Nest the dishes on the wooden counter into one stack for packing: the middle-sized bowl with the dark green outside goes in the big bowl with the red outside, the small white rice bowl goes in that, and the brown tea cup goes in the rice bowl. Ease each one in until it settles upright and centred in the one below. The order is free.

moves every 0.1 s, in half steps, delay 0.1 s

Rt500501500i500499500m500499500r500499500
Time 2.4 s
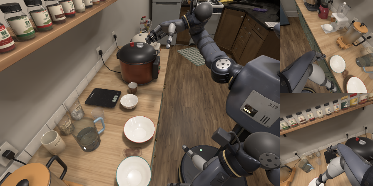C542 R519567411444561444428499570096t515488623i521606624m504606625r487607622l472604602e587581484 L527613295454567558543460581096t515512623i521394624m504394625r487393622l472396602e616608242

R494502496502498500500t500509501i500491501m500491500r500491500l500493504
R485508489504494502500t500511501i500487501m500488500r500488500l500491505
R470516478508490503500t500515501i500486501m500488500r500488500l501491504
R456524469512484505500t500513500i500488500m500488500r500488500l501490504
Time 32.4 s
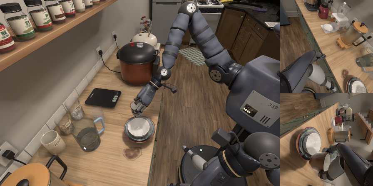C542 R494642381438577515477501403062t515508624i524584625m506585625r490542556l478542551e557546446 L527613295454567558543460581096t515512623i521394624m504394625r487393622l472396602e616608242

R509498449498480500500
R504498468498488500500
R503500484
R502500496500498500500
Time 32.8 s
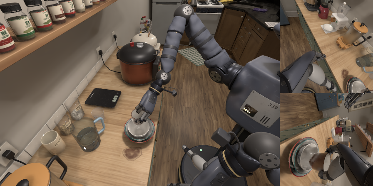C542 R496642368437577504493500400062t515508624i524584625m506585625r490542556l478542551e552548442 L527613295454567558543460581096t515512623i521394624m504394625r487393622l472396602e616608242

hold
hold
R500510498498500502500
R500524496496498502500
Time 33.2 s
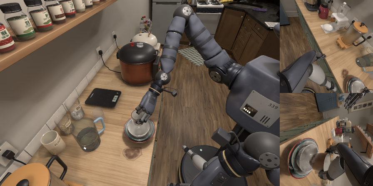C542 R496642368437577504494500400062t515508624i524584625m506585625r490542556l478542551e551548442 L527613295454567558543460581096t515512623i521394624m504394625r487393622l472396602e616608242

R497542492496498500500
R495554492496498500500e458554507
R500554494
R500546496498500500500
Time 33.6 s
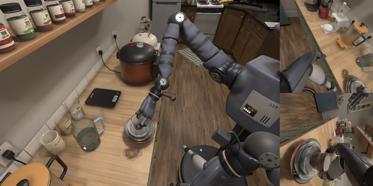C542 R496650366436577501495497400062t515508624i524584625m506585625r490542556l478542551e545557444 L527613295454567558543460581096t515512623i521394624m504394625r487393622l472396602e616608242

R502534498
R502522500
R502512500
R500508500
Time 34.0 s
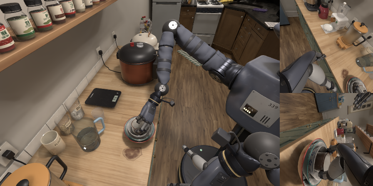C542 R496658366436577501495497400062t515508624i524584625m506585625r490542556l478542551e540565445 L527613295454567558543460581096t515512623i521394624m504394625r487393622l472396602e616608242

hold
hold
R500498500t501516499i500492500m499492499
R500496500t500505500i500497500m500497500
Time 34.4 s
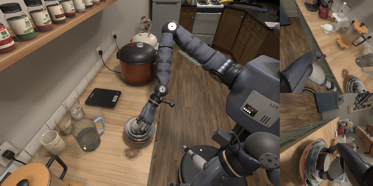C542 R496659365436577501495497400062t515508624i524584625m506585625r490542556l478542551e539566445 L527613295454567558543460581096t515512623i521394624m504394625r487393622l472396602e616608242

Rt500499500i500501500m500501500
Rt500498500i500502500m500502500
R502498500t500497500i500503500m500503500
Ri500503500m500503500
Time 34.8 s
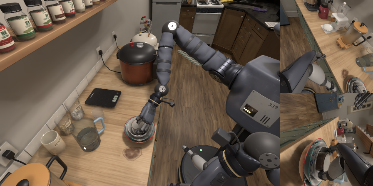C542 R496659365436577501495497400067t516505624i524586625m506587625r490542556l478542551e539566445 L527613295454567558543460581096t515512623i521394624m504394625r487393622l472396602e616608242

hold
hold
hold
R500496500t500501500i500501500r500500503l501498502
R500490500r500499504l500499503
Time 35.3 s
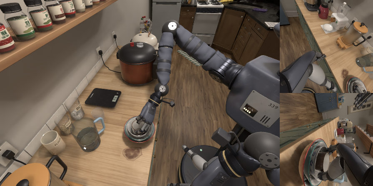C542 R496659365436577501495497400071t516504624i524589625m506589625r490542556l478542551e540566445 L527613295454567558543460581096t515512623i521394624m504394625r487393622l472396602e616608242

R502482500r500499503l501498506
R504472500t500496500i500504500m500504500r500497504
R510458499t500488500i499509501m500512500r500498504l500500503
R518444501i499509501l500500502
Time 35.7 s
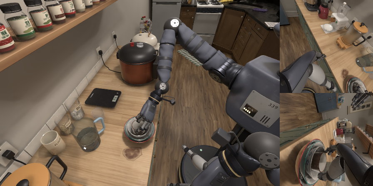C542 R496654365436577500495496400075t515502625i524592625m506592625r490540561l479539557e542562445 L527613295454567558543460581096t515512623i521394624m504394625r487393622l472396602e616608242

R530430500i500507500r500500502l500500502
R540424499r500500502l501499502
R544428501e569430489
R542440501r500501502e567440489
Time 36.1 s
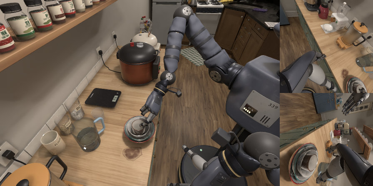C542 R503639365436577500495496400094t515492624i524601626m506601625r490539565l479539559e552550445 L527613295454567558543460581096t515512623i521394624m504394625r487393622l472396602e616608242

R534456500e552462497
R522472499e532480504
R508488499e514492503
Re504498500
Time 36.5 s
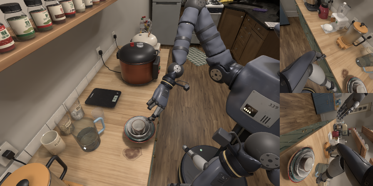C542 R510630365436577500495496400094t515492624i524601626m506601625r490540566l479539559e564541445 L527613295454567558543460581096t515512623i521394624m504394625r487393622l472396602e616608242

R500500500
hold
hold
hold
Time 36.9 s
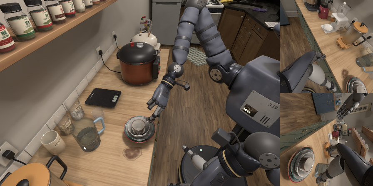C542 R510630365436577501495497400094t515492624i524601626m506601625r490540566l479539559e564540445 L527613295454567558543460581096t515512623i521394624m504394625r487393622l472396602e616608242

hold
hold
hold
hold
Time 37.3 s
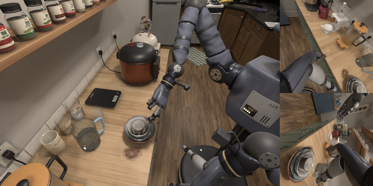C542 R510630365436577501495497400094t515492624i524601626m506601625r490540566l479539559e564540445 L527613295454567558543460581096t515512623i521394624m504394625r487393622l472396602e616608242

hold
hold
hold
hold
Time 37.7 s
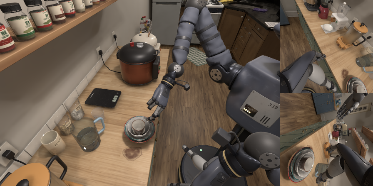C542 R510630365436577501495497400094t515492624i524601626m506601625r490540566l479539559e564540445 L527613295454567558543460581096t515512623i521394624m504394625r487393622l472396602e616608242

done
